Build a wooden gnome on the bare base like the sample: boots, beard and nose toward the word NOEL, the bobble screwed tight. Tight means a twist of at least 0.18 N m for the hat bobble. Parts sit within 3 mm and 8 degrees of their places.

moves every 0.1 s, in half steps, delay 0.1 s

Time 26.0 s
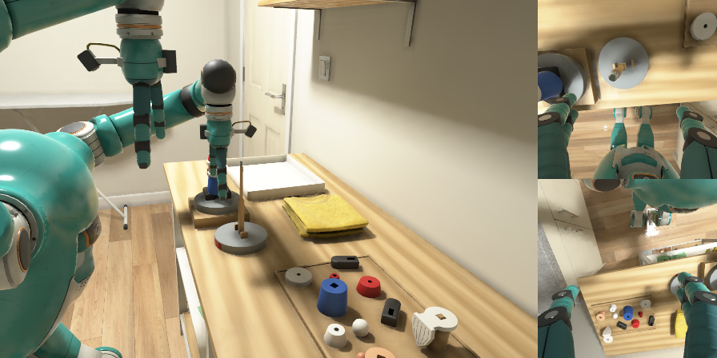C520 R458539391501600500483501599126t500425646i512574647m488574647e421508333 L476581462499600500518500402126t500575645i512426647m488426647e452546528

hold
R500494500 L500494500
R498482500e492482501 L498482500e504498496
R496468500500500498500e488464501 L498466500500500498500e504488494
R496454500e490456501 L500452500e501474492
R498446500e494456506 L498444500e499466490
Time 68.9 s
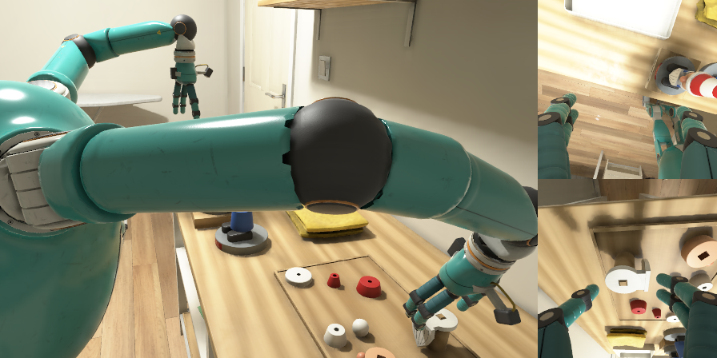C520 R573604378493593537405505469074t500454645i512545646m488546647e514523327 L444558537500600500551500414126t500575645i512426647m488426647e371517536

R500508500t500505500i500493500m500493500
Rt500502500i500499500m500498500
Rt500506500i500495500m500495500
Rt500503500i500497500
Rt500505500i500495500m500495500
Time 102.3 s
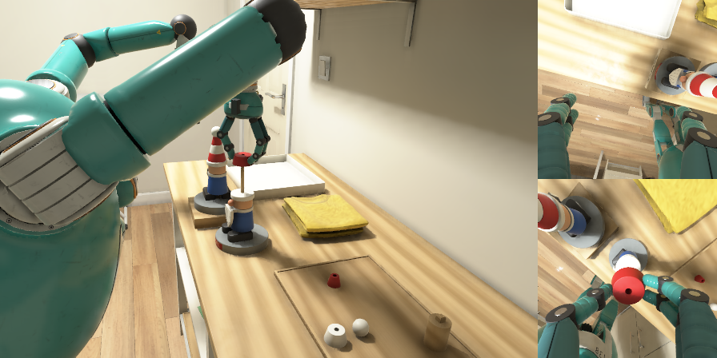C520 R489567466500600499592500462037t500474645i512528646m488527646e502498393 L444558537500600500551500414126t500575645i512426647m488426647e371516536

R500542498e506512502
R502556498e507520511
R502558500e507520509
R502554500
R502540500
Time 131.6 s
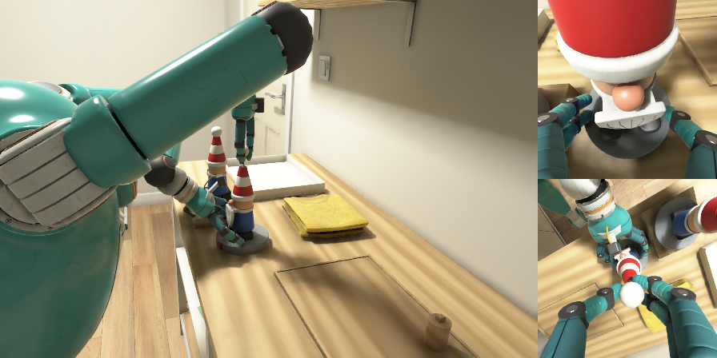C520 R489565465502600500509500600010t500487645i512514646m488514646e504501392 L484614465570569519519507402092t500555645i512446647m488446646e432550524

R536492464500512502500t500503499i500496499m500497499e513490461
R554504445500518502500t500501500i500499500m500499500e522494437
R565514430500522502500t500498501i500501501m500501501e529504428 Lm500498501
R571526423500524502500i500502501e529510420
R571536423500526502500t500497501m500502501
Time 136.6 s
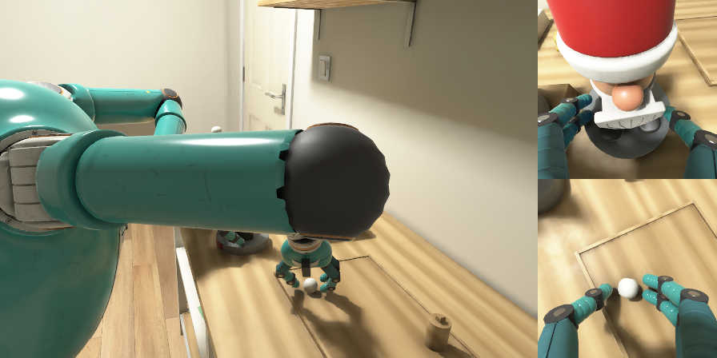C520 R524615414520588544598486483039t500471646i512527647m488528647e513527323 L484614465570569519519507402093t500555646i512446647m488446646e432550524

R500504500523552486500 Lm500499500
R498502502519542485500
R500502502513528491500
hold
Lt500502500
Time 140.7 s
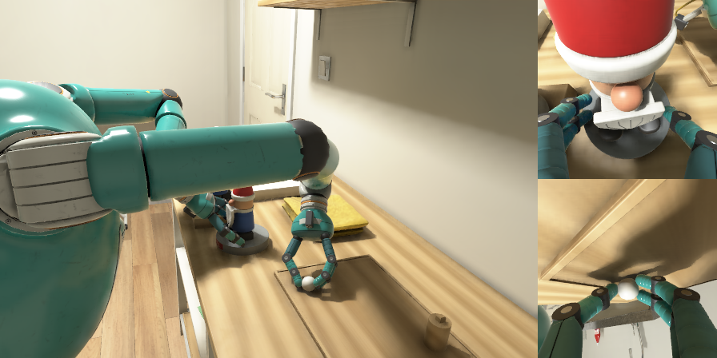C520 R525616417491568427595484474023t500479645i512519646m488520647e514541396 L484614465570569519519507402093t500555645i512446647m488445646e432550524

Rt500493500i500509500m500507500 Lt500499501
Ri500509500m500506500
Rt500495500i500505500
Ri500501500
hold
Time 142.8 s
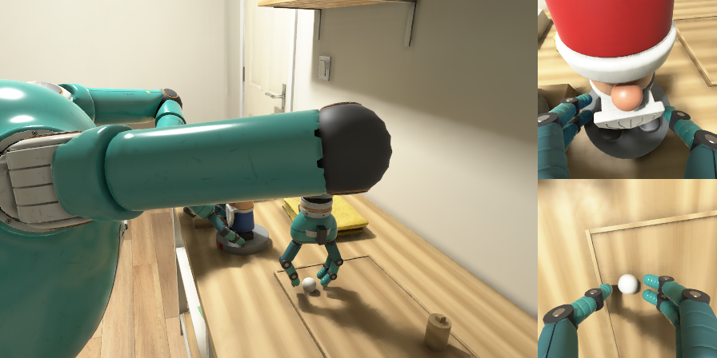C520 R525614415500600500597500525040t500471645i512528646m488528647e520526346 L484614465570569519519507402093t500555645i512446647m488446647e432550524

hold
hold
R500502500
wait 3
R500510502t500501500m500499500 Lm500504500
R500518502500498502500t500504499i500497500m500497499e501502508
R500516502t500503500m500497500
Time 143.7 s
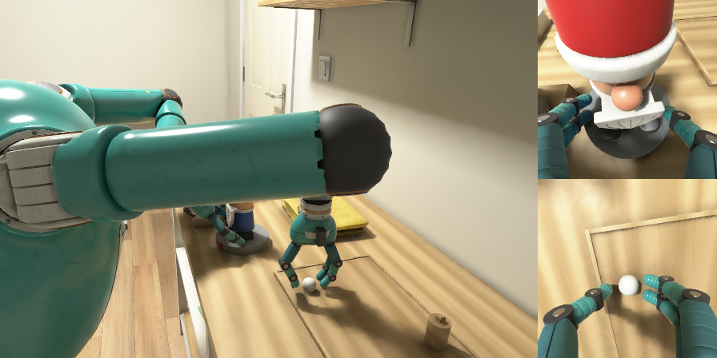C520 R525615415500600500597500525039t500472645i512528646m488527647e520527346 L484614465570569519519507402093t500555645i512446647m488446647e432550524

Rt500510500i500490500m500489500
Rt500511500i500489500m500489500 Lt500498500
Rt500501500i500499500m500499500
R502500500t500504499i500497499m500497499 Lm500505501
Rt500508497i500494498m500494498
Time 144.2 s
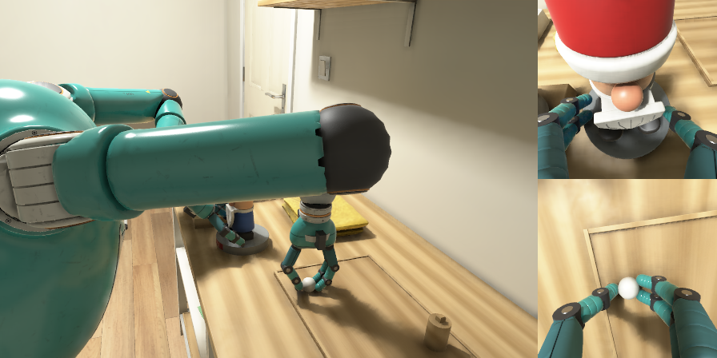C520 R525616415500600500597500526023t500479645i512520646m488519647e521527347 L484614465570569519519507402093t500555645i512446647m488446646e432550524

Rt500511497i500492498m500491498
R502498500t500509497i500492498m500492498 Lt500498501
R500482502t500509497i500492498
R498462506500496500500
R489438519500484500500
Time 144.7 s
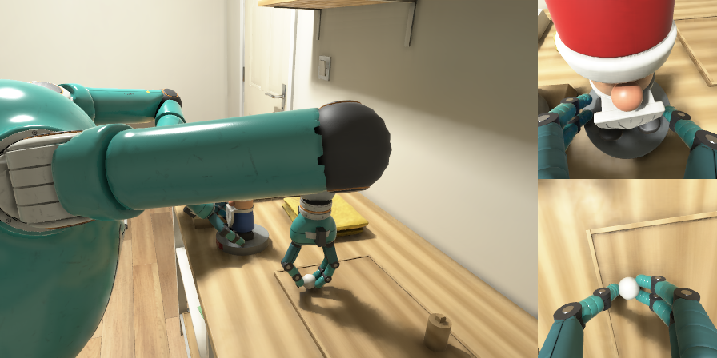C520 R524613416500600500597500526019t500482645i512519646m488517646e520526347 L484614465570569519519507402093t500555645i512446647m488446646e432550524

R476420534500470500500
R464416554500454500500
R456418565498444500500e494460556
R451420571498440500500 Lm500506501
R451422573500438500500
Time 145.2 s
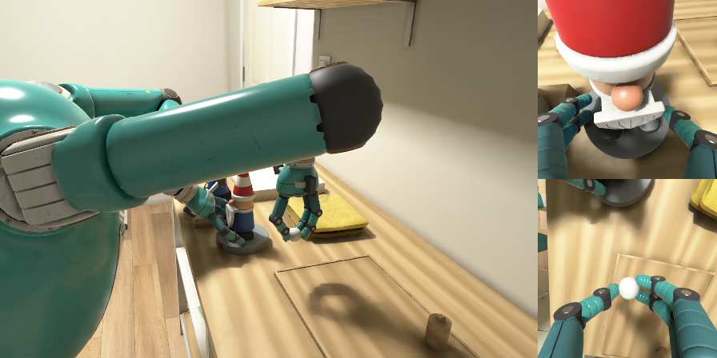C520 R516592428500600499580500560019t500482645i512519646m488517646e519517354 L484614465570569519519507402092t500555646i512446647m488446646e432550524

R451422571500436500500
R451422571500438500500
R451422573500438500500e477466569
R451426571500440500500
R451440569500452500500 Lt500497500
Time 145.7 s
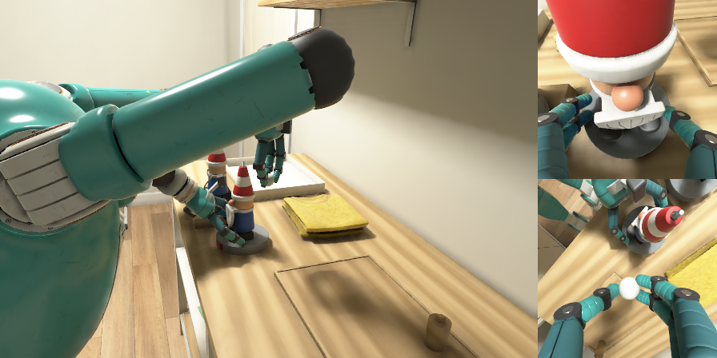C520 R502570448501600499532500595019t500482645i512519646m488517646e515509373 L484614465570569519519507402093t500555646i512446647m488446647e432550524

R453460569500464500500
R458482563500480500500
R464498554500492500500 Lt500497501
R478510535
R491514517502500500500
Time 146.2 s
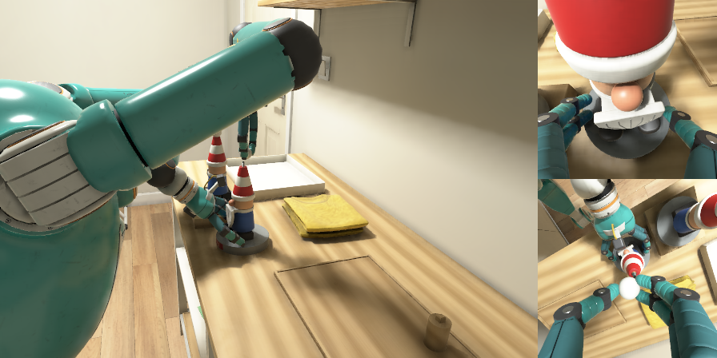C520 R490563464501600498510501600019t500482645i512519646m488517646e508506391 L484614465570569519519507402093t500555645i512446647m488446647e432550524

R498510506
hold
hold
hold
R504504502
R506506504 Lm500506501
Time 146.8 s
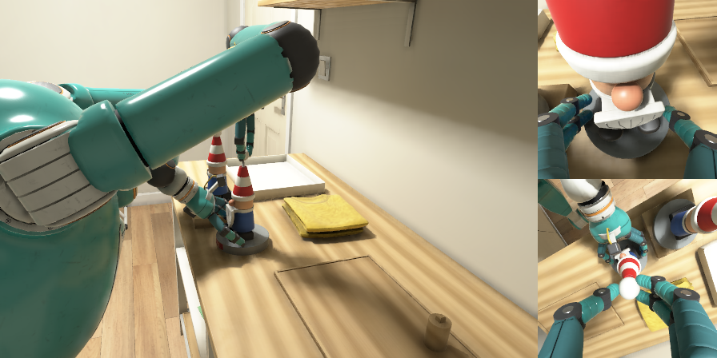C520 R489564466501600499510500600019t500482645i512519646m488517646e507507393 L484614465570569519519507402092t500555646i512446647m488446647e432550524

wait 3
R502502500
Lt500497500
R502504500
R500504500
R500504500
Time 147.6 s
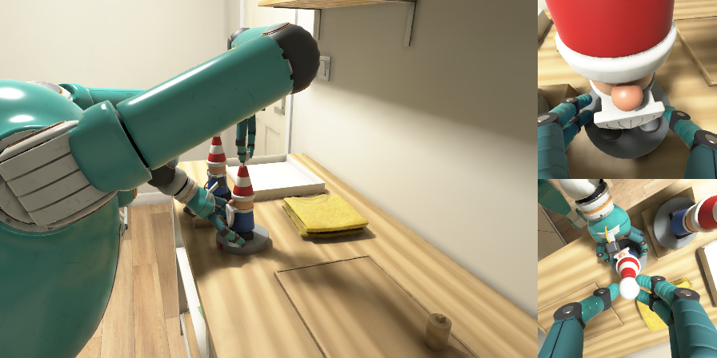C520 R490565466501600499510500600019t500482645i512519646m488517646e507508393 L484614465570569519519507402092t500555645i512446647m488446647e432550524

R502504500
R502506500 Lm500507501
R502508500
R502508502e498496500
R502508502
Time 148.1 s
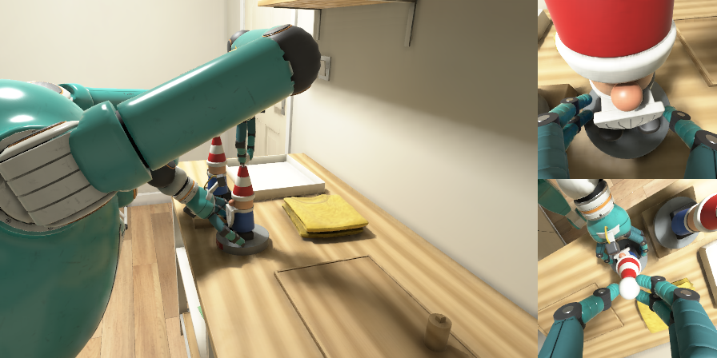C520 R489567466501600500510500600019t500482645i512519646m488517646e508508393 L484614465570569519519507402092t500555645i512446647m488446647e432550524

R502506500
hold
hold
R502502500500516500500t500511496i500490497m500491497 Lt500496501
R502502500500536500500t500516493i500486495m500487495
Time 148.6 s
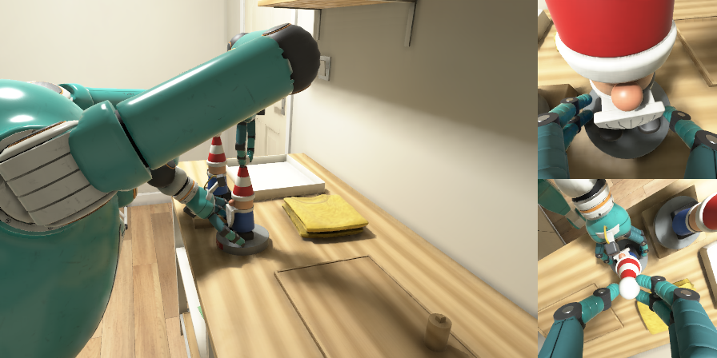C520 R489568466501600500510500600019t500482645i512519646m488517646e507508393 L484614465570569519519508402092t500555645i512446647m488446647e432550524

R502502502500564500500t500517493m500486495
R502502502498590500500i500485495m500486495 Lm500507500
R502502502498602500500t500518493i500486495e488476499
R502502502500604500500
R502502502500604500500
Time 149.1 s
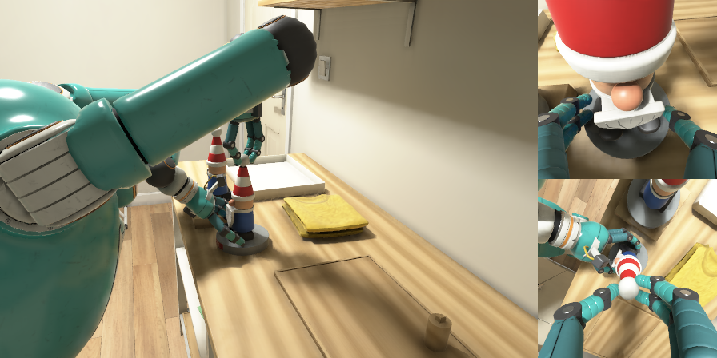C520 R489568466501600499568500573018t500482645i512517646m488516646e506504393 L484614465570569519519507402092t500555645i512446647m488446646e432550524

R502502502500604500500
R502502502500604500500e484474501
R504502502500604500500
R504502504500606500500
R504502502500606500500e482476503 Lm500506501
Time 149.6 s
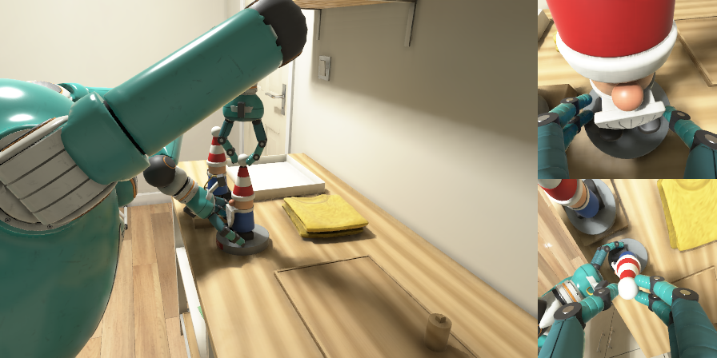C520 R489568466501600499599499484018t500482645i512517646m488516646e502498393 L484614465570569519519507402092t500555646i512446647m488446646e431550524

R504502502500604500500
R504502502500604500500
R506502502500604500500e478476505
R506502502500604500500
R504502502498604500500 Lm500506501
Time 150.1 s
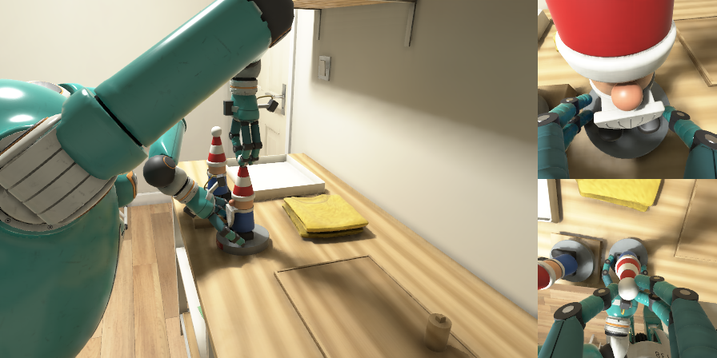C520 R489568466501600500541499409018t500482645i512517646m488516646e497492394 L484614465570569519519507402092t500555646i512446647m488446646e432550524

R506502502498604500500e471474508
R506502502500604500500
R504502500500604500500
R504502500500604500500 Lm500505501
R504502500500604500500e482488505
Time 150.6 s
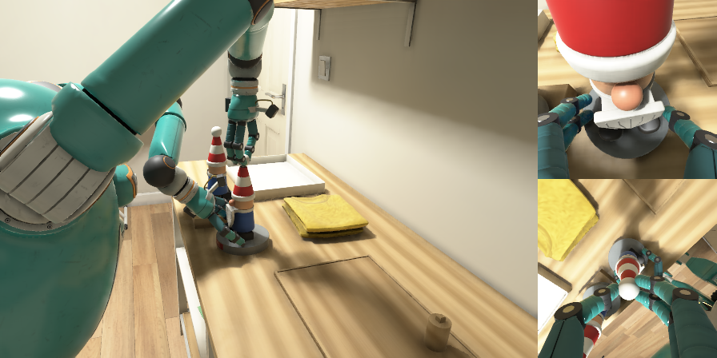C520 R489568466501600499447500415018t500482645i512517646m488517646e490485396 L484614465570569519519507402092t500555646i512446647m488446647e432550524

R504502500500604500500e496498500
R504502498500604500500e504502498 Lt500497501
R502502498500604500500e502500500
R502504500500604502500e498498502
R502504500500604502500e502502500 Lt500497500
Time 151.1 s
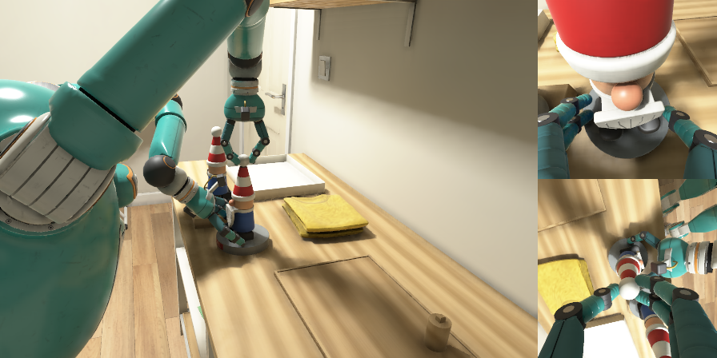C520 R490568466502600500400502498018t500482645i512518646m488517646e488484396 L484614465570569519519507402092t500555646i512446647m488447647e432550524

R500502500500604502500e502502500
R500502500498606502500e496498502 Lt500498500m500505501
R500502500498598500500
R500502502500560500500
Lm500504501
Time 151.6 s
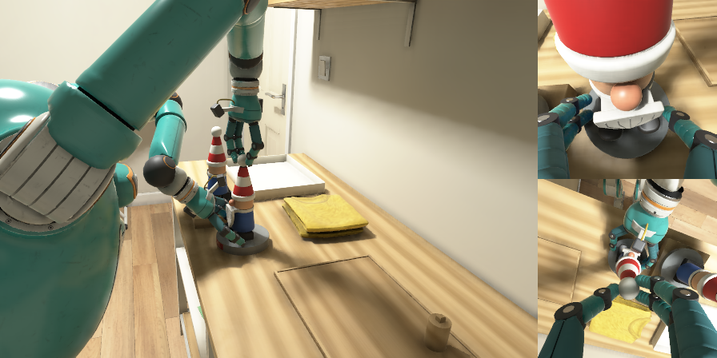C520 R490568466501600499442502581018t500482645i512518646m488517646e486483396 L484614465570569519519507402091t500555646i512446647m488446647e432550524

hold
R500502502500500500500 Lm500504500
hold
hold
R502502502500498500500t500514494i500490496m500490496
R502502502500494500500t500505498i500496499m500496499 Lt500499501
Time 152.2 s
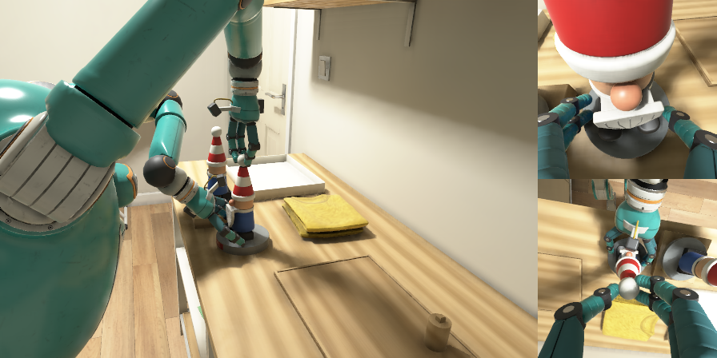C520 R490568466502600499449501586018t500482645i512518646m488517646e485482396 L484614465570569519519507402091t500555645i512446647m488446647e432550524

R502502502500482500500t500499500i500501500m500501500
R502502502500464500500t500498500i500502500m500502500
R502504500500436500500t500497500i500503500m500504500 Lt500499500
R502502500500410500500i500503500
R502502502500398500500
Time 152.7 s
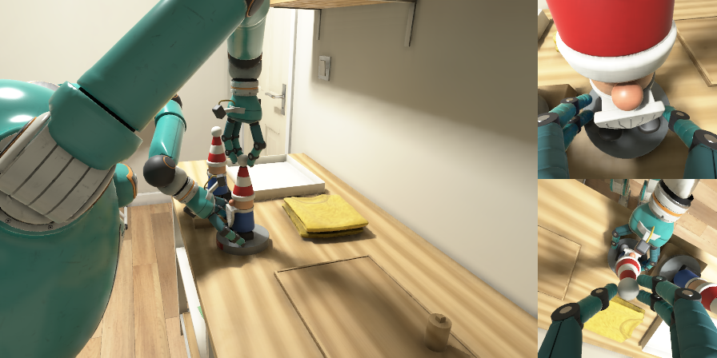C520 R490568466501600500420501561025t500478645i512521646m488520646e488484396 L484614465570569518519507402092t500555646i512446647m488447646e432550524

R502500502500396500500t500499500i500501500m500502500
R502500502500396500500t500499500m500502500 Lm500503501
R502500502500398500500t500499500
R502502502500398500500t500499500i500501500e518520497
R502502502500398500500
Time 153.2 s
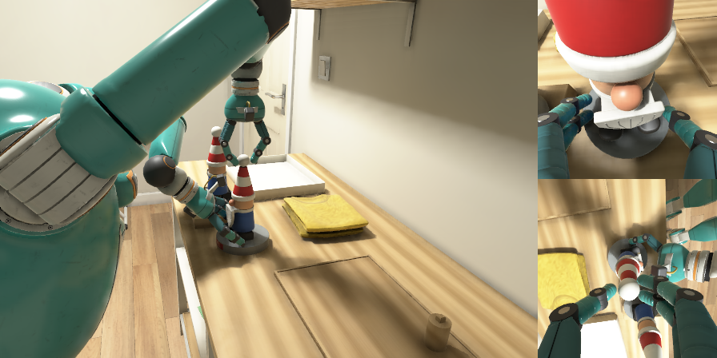C520 R490568466501600500405501468028t500477645i512522646m488522646e496491394 L484614465570569519519507402092t500555645i512446647m488446647e432550524

R500502502500396500500
R502502500500396500500
R502500500500396500500
R500500502500396500500
R500502502500396500500e512520501
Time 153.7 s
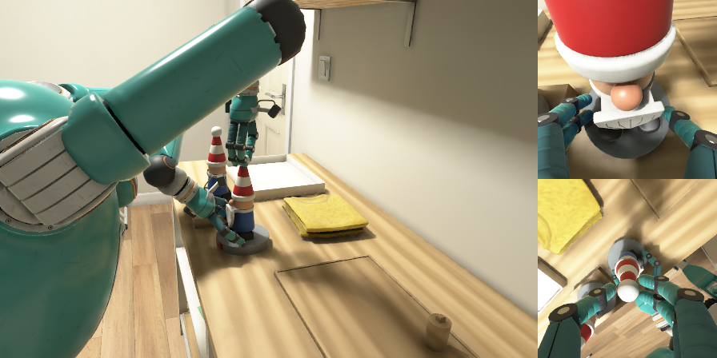C520 R490568466501600499474500403029t500476645i512523646m488522646e502498394 L484614465570569519519507402092t500555645i512446647m488446647e432550524

R500502500500396500500 Lm500502500
R500502500500396500500
R500502500500396500500e510516499
R500502500500396500500 Lt500499500
R500500500500396500500 Lt500500501m500502501
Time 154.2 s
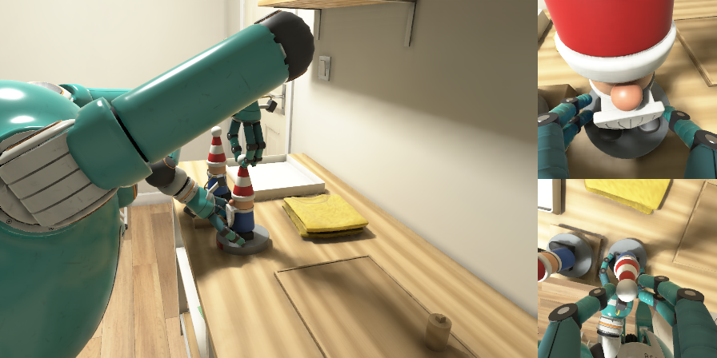C520 R489568466502600499566498425029t500476645i512523646m488522646e505504394 L484614465570569519519507402092t500555645i512446647m488446646e432550524

R500502500500396500500
R500502500500396502500
R502502498500396502500e508516499
R502502498500396500500 Lt500500499
R502500500500398500500
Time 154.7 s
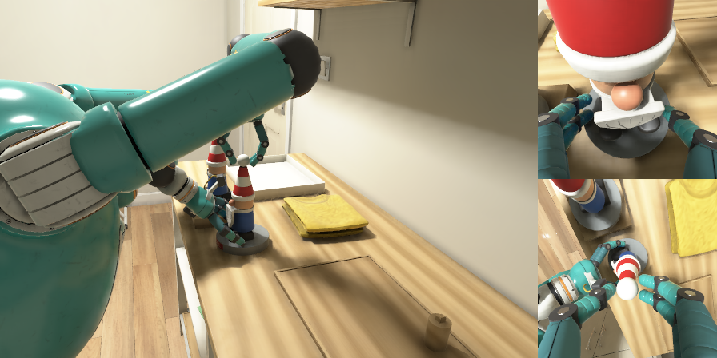C520 R489568466501600499599499514029t500476645i512523646m488522646e508510394 L484614465570569519519507402092t500555646i512446647m488447647e432550524

R502502500500396500500
R502500500500396500500
R502500500500400502500t500504500i500497500m500496500e504512500 Lt500500501
R504502500500412500500t500505500i500496500 Lm500501500
R502502500500430500500t500505500i500496500m500496500
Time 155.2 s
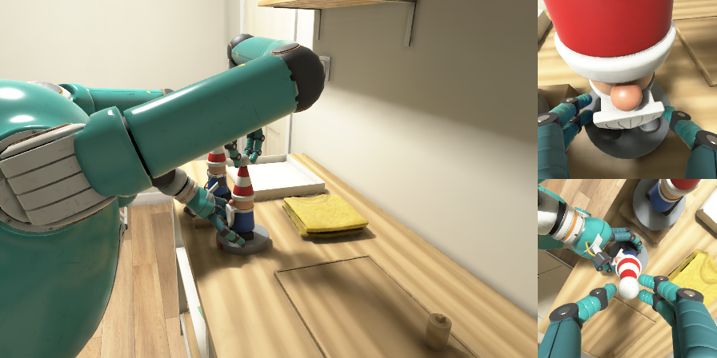C520 R489568466501600499546500589026t500478645i512522646m488521646e510514394 L484614465570569519519508402092t500555645i512446647m488447647e432550524

R500502500500462500500t500505500i500496500m500496500
R502500502500496500500t500503499i500497499m500498499
R502500500500530500500t500510496i500491497m500493498
R500500500500556500500t500517493i500486495m500488496
R500500502500580500500t500518492i500485495m500487496 Lm500501501
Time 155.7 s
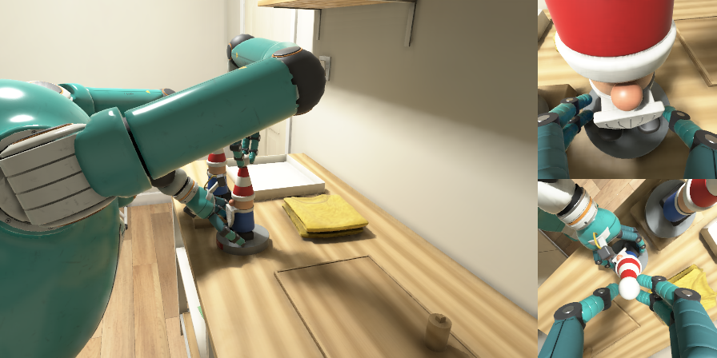C520 R489568466502600500538500592019t500482645i512520646m488517646e510515394 L484614465570569519519507402092t500555646i512446647m488446646e432550524

R502500502500598500500t500518492i500484494m500487495e494482500
R502500504500604500500
R502500504500606500500t500519492 Lt500501500
R502500504500606500500e492478495
R504500504500606500500
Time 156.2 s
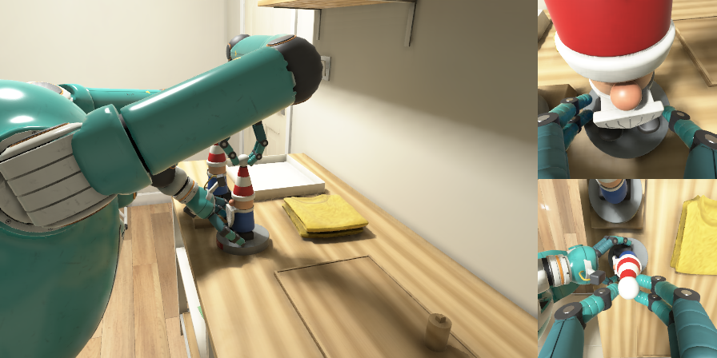C520 R489569466501600499597499525018t500482645i512519646m488515645e509512394 L484614465570569519519507402092t500555646i512446647m488446647e432550524

R504500504500606500500
R506500504500606500500 Lm500500499
R506500504500606500500e488476501
R506500504500608498500
R506500502500606498500
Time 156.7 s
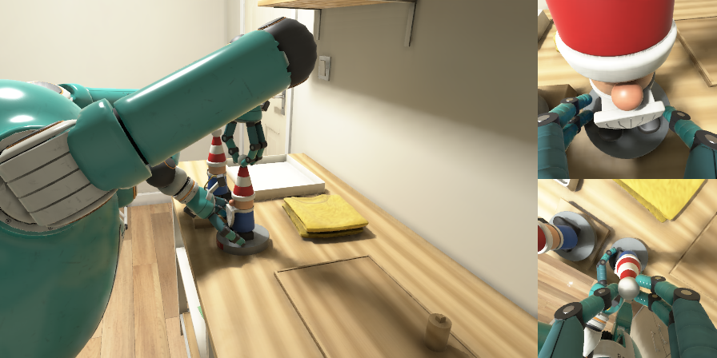C520 R489568466501600499573499432018t500482645i512519646m488515646e506506394 L484614465570569519519507402092t500555645i512446647m488446646e432550524

R508500503500606500500 Lm500500501
R508500501500606500500 L496516502502498504500
R506500500498606500500e484474499
R506500500498606500500 Lm500499501
R504500500500606500500i500487496
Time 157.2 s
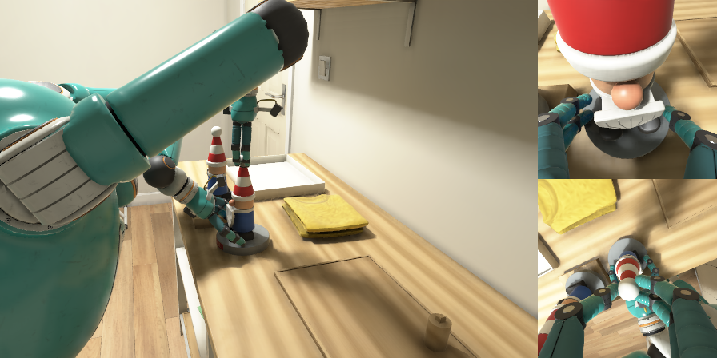C520 R489569467501600499483499401018t500482645i512518646m488516646e503500394 L484614465570569519519507402092t500555645i512446647m488447647e432550524

R504500498500606500500
R504500498498606500500
R504500498498606500500e476470502
R502500498500606500500
R502500498500606500500
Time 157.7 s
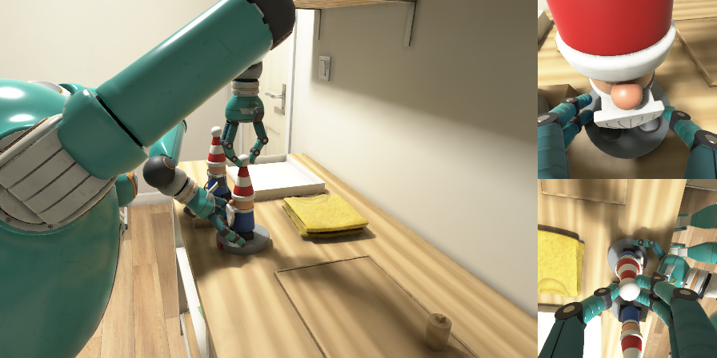C520 R490569467501600500408501461018t500483645i512518646m488517646e498493394 L484614465570569519520508402092t500555645i512446647m488447647e432550524

R502500498498606500500 Lm500498500
R500500498498606500500
R500500500500606500500 Lt500501501
R500502500500606500500e466472506
R498500500500606502500
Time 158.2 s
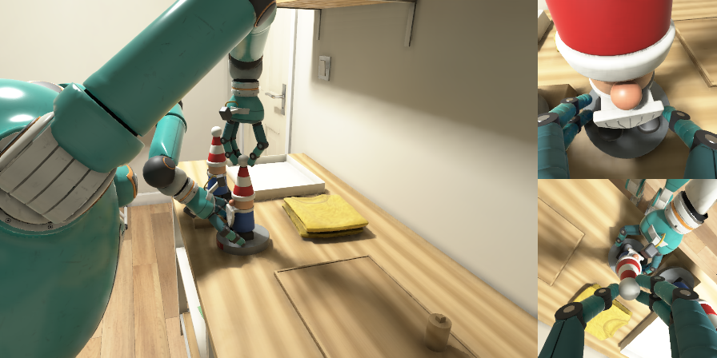C520 R490569466502600499418502557018t500483645i512518646m488517646e491487395 L484614465570569519519507402092t500555646i512446647m488446647e432550524

R498500502500606502500
R500502502500598500500
R500500502500560500500
R500500504500522500500 Lt500502500
hold
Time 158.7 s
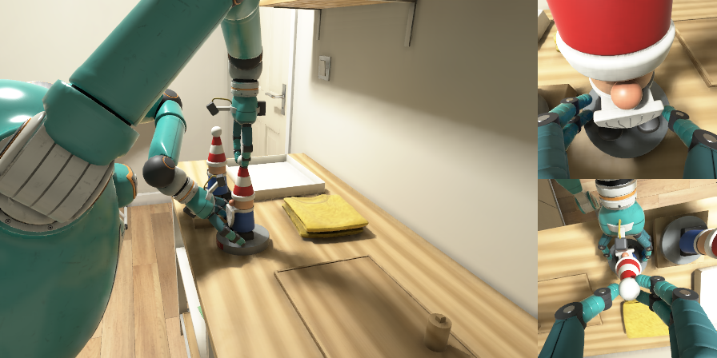C520 R490569465501600499481501598018t500483645i512518646m488517646e483481397 L484614465570569519519507402092t500555646i512446647m488446647e432550524

Lt500502499m500499499
Rt500514494i500490496m500491497
R500500502500496500500t500505498i500496499m500497499
R500500502500492500500t500499500i500501500m500501500
R500500502500480500500t500498500i500502500m500502500
R502498500500464500500t500498500i500503500m500503500 Lm500498501
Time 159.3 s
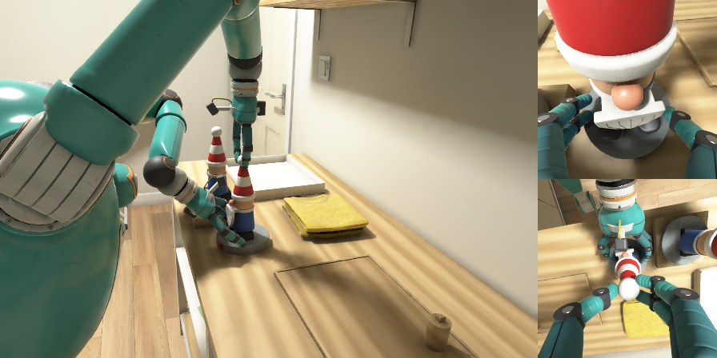C520 R490569466501600499477501597021t500480646i512519647m488518646e483481397 L484614465570569519519507402092t500555645i512446647m488446646e432550524

R502498500500432500500t500498500i500504500m500503500
R502500500500404500500
R504502502500392500500t500498500i500501500
R502502502500390500500m500501500
R502500502500390500500m500501500
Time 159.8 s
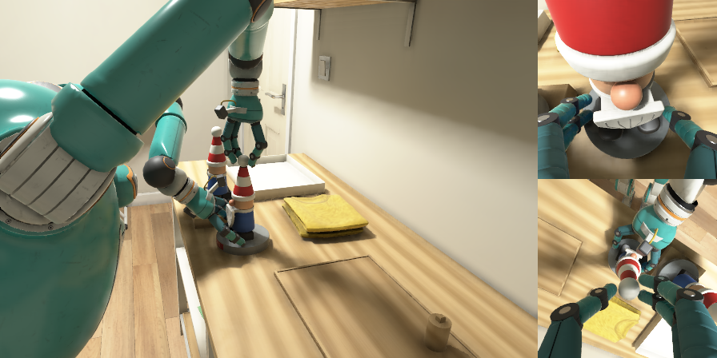C520 R490568466501600499415501553028t500477646i512523647m488521646e490485395 L484614465570569519520508402092t500555645i512446647m488446647e432550524

R502500502500392500500e524524498
R502502502500392500500 Lt500501501
R500502502500390500500m500501501
R502502500500390500500
R502500502500388500500m500501500e520524495
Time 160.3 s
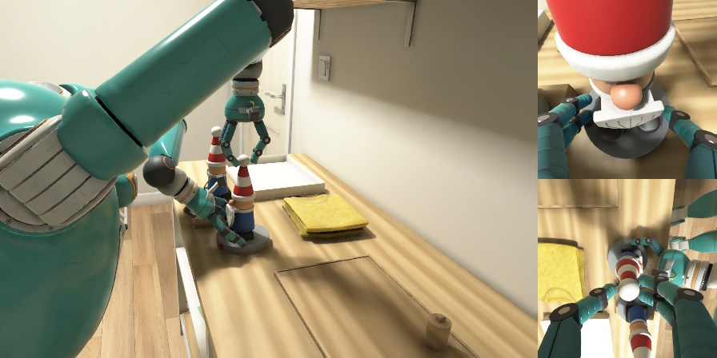C520 R490568466501600499411501454029t500477646i512523647m488522647e498493394 L484614465570569519520507402092t500555646i512446647m488446647e432550524

R500500502500390500500 Lt500502500
R500502502500390500500
R500502500500390500500
R500502500500390500500e512518499
R500502500500390500500
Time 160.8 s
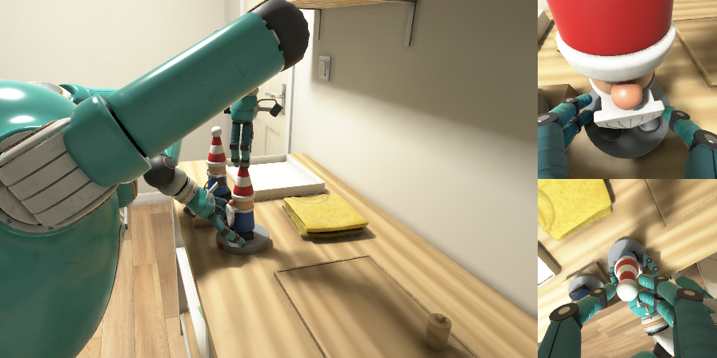C520 R490568466501600499495500400029t500477646i512523647m488523646e503500393 L484614465570569519520507402092t500555646i512446647m488446647e432550524

R498500500500390500500
R500502500500390500500
R502502500500390500500
R500502500500390500500e508516501
R500502500500390502500
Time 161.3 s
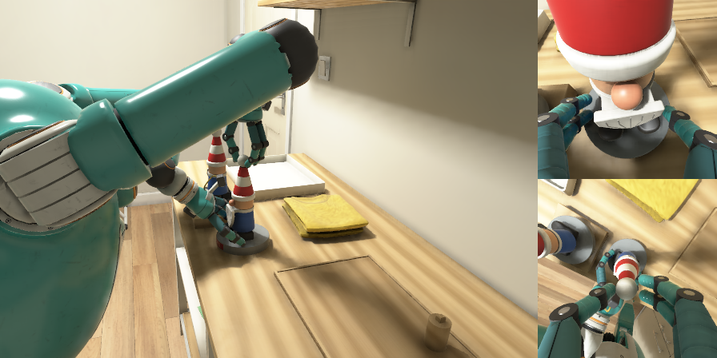C520 R489568466501600499583498445029t500476646i512523647m488523646e507506394 L484614465570569519520507402092t500555646i512446647m488446647e432550524

R502500500500390500500
R502502500500390500500 Lm500497500
R500500500500390500500 Lt500502499
R502502498500388500500e506514500
R502502498500390500500
